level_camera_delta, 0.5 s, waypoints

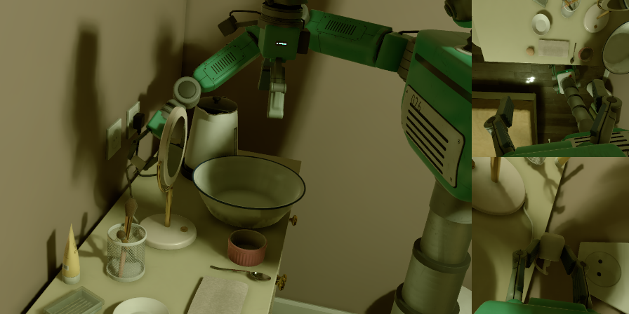R -177 652 1330, -47 72 -51, -86 -51 8, 36. L 89 312 898, 0 100 0, -7 0 100, 116. Camera 775, 5 42 91, 99 -11 0

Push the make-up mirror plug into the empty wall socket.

R495485502478536508491 L500500500500500500500
